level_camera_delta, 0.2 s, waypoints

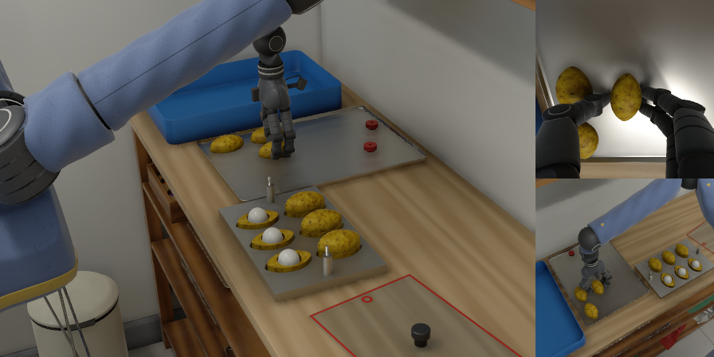R -38 931 1916, 0 100 0, 30 0 -95, 47, tips 0 -35 176, 15 35 178, -15 35 178. Base. Camera 958, -3 47 88, 100 6 0

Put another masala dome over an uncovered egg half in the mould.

R500493500501500500485t500505499i500496499m500496499 B500500500
